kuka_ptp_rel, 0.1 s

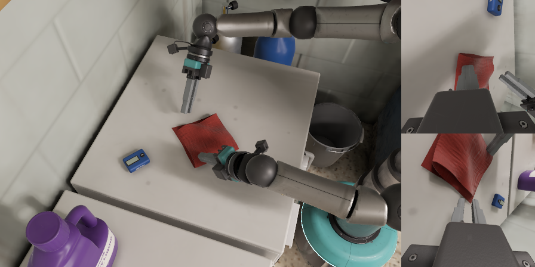R joints 29 56 -10 63 92 -74 -143, 490 -407 898, 50 48 -72, 65 34 68, 13. L joints 60 -11 -70 45 72 -41 62, 510 -258 874, 26 -70 -67, 23 -62 75, 0. Torso joints 250. Camera 710 142 1684, -23 -49 -84, -90 44 -1

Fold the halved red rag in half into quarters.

R: PTP_REL {A1 3.49, A2 0.00, A3 -2.77, A4 -0.38, A5 -2.45, A6 -3.13, A7 4.05}
